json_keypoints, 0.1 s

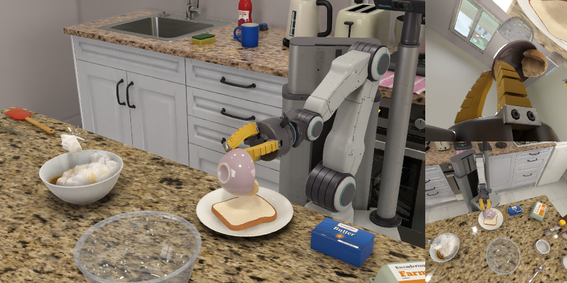R 348 -229 134, 78 -62 3, 42 49 -76, 9. Camera 1307 -122 601, -90 -14 -41, -14 99 -2
{"arm": {"points": [253.7, -154.5, 130.0, 341.4, -236.4, 145.2, 353.7, -222.1, 122.9]}}

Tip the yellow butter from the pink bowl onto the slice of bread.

{"arm": {"points": [253.8, -154.7, 110.8, 342.8, -235.0, 123.9, 352.7, -223.6, 106.1]}}
